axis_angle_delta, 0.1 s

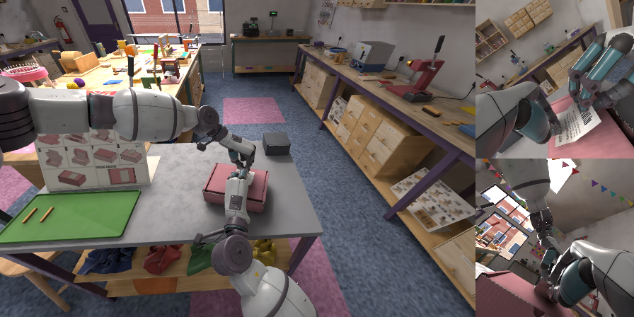R 609 -4 118, 84 -13 -53, 53 -9 85, 9, tips 20 43 153, 30 72 154, 6 73 155. L 701 -29 94, 0 -14 -99, 5 99 -14, 0, tips 19 -52 152, 25 -64 155, 9 -56 78. Base. Head 0 42. Camera 196 0 604, 74 0 -67, 0 -100 0

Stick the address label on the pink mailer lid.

right position: 0.0 0.0 0.0; rotation: -0.02 0.14 0.99 0.2; gripper: 1.0; thumb: 0.0 -0.1 -0.1; index: 0.0 0.0 0.0; middle: 0.0 0.1 0.0
left position: 0.0 0.0 -0.9; rotation: -0.60 0.73 -0.31 0.2; thumb: 0.6 -3.0 -1.3; index: 0.7 3.3 -1.6; middle: 0.0 0.0 0.0
base: 0.0 0.0 0.0
